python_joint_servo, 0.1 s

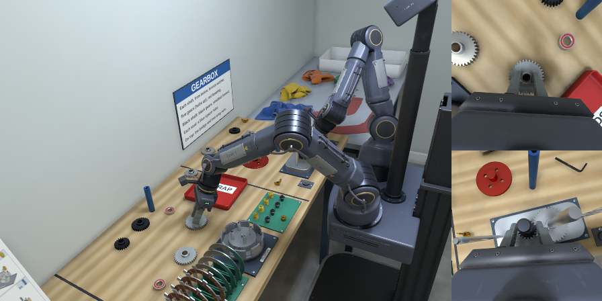R joints -16 20 38 137 -75 57 -64, 337 -67 74, 55 -9 -83, -16 -99 0, 41. L joints 29 30 14 92 -57 41 -122, 539 436 25, 31 27 -91, 66 -75 0, 25. Torso joints 455. Base. Camera -96 1165 860, 47 -71 -52, -86 -51 -9
right.servo_j([-0.278, 0.355, 0.663, 2.390, -1.303, 0.990, -1.116])
right.gripper.move(0.041)
left.servo_j([0.502, 0.527, 0.245, 1.613, -0.990, 0.707, -2.121])
left.gripper.move(0.025)
torso.move(0.455)
base.move(0.000, 0.000, 0.000)

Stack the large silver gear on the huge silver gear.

right.servo_j([-0.265, 0.286, 0.693, 2.359, -1.206, 1.002, -1.221])
left.servo_j([0.494, 0.488, 0.270, 1.615, -0.957, 0.748, -2.155])
left.gripper.move(0.001)
